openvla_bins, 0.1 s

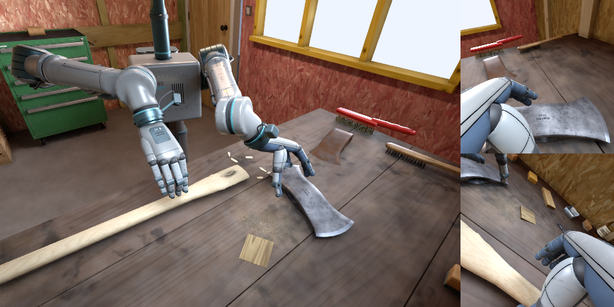R -133 59 591, -4 83 56, 61 47 -64, 72, tips 15 4 122, 21 91 122, 4 91 123, -12 92 120, -28 92 103. L 155 67 606, 29 94 18, -78 34 -53, 93, tips 15 10 122, 24 -104 119, 6 -105 123, -9 -31 78, -18 -32 71. Camera 1437, 4 -82 -57

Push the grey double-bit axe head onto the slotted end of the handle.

128 128 128 128 128 128 198 128 128 128 128 128 128 128 128 128 128 128 128 128 128 128 133 129 130 133 134 137 255 128 128 128 128 128 128 128 128 128 128 128 128 128 128 128
